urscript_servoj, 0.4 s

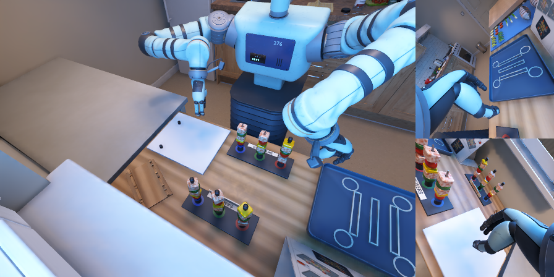R joints 75 64 -52 134 99 -103 98, 419 -126 153, -10 -3 -99, 94 33 -10, 24, tips 13 21 104, 17 58 105, 4 57 105. L joints 130 54 -129 85 -104 126 -67, 496 295 200, -4 -2 -100, 55 -84 0, 27, tips 13 -12 105, 13 -67 105, 5 -37 62. Torso joints 228. Base. Camera 857 199 634, -52 -38 -77, -51 86 -8
servoj([1.3139, 1.1196, -0.9045, 2.3388, 1.7227, -1.8026, 1.7051]) # right
rq_move(180) # right
set_thumb([0.013, 0.021, 0.104]) # right
set_index([0.017, 0.058, 0.105]) # right
set_middle([0.004, 0.057, 0.105]) # right
servoj([2.2659, 0.9415, -2.2469, 1.4814, -1.8225, 2.1921, -1.1679]) # left
rq_move(169) # left
set_thumb([0.013, -0.012, 0.105]) # left
set_index([0.013, -0.067, 0.105]) # left
set_middle([0.005, -0.037, 0.062]) # left
set_torso([0.228])
set_base([0.000, 0.000, 0.0000])

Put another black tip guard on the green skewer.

servoj([0.8330, 1.4285, -0.7225, 2.4032, 1.3822, -1.3656, 1.3096]) # right
set_thumb([0.014, 0.021, 0.104]) # right
servoj([2.2652, 0.9406, -2.2474, 1.4800, -1.8228, 2.1921, -1.1688]) # left
rq_move(168) # left
set_thumb([0.013, -0.011, 0.105]) # left
